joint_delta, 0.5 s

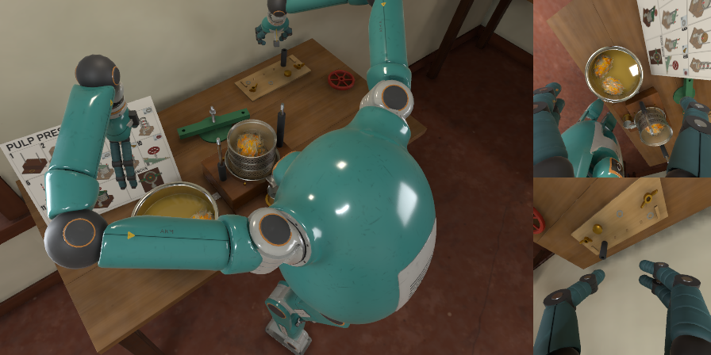R joints 125 82 -120 94 82 -63 -6, 579 -454 228, 35 -34 -88, 70 72 0, 48, tips 0 -33 146, 12 32 147, -12 32 146. L joints 121 79 -77 103 -65 102 9, 440 248 376, 0 0 -100, 71 -70 0, 126, tips 0 88 137, 12 -87 139, -12 -87 139. Torso joints 451. Base. Camera -141 489 1104, 34 -44 -83, -78 -63 2

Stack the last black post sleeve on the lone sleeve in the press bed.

R360478489307557655347501t500500500i500500500m500500500 L498500499500500498499500t500499501i500501500m500501500 T501 B500500500
